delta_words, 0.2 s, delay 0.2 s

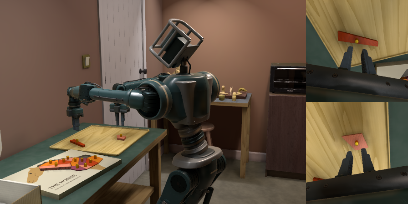R -203 516 1947, 0 100 1, 93 0 -37, 22. L -445 515 1860, 0 100 1, 64 1 -77, 22. Base. Camera 616, 0 20 98, 100 2 0

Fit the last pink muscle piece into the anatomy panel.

R down 27 away 2 tipaway 0 L down 27 away 3 B500500500
